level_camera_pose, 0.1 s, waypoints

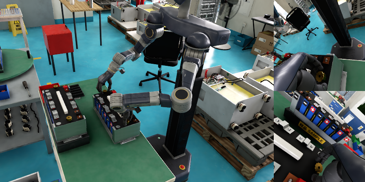R -169 826 1236, 1 100 -1, -86 0 -51, 33, tips 15 23 124, 23 71 125, 6 71 125, -10 41 62, -21 39 57. L -10 828 940, -1 100 -1, -34 -1 -94, 33, tips 15 -23 125, 24 -70 125, 6 -72 125, -10 -40 64, -22 -40 56. Base. Camera 962, 3 55 83, 100 -6 0
R458707559501600499414500449033t500500500i500500500m500500500r500500500l500500500 L497707485499600499466499406033t500500500i500500500m500500500r500500500l500500500 B500500500

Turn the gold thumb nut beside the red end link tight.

R458707559502600499472499404033i500499500m500499500r500500503l500500502 L497707485500600499540499408034t499499500i500501500m500501500r500500503l500500502 B500500499
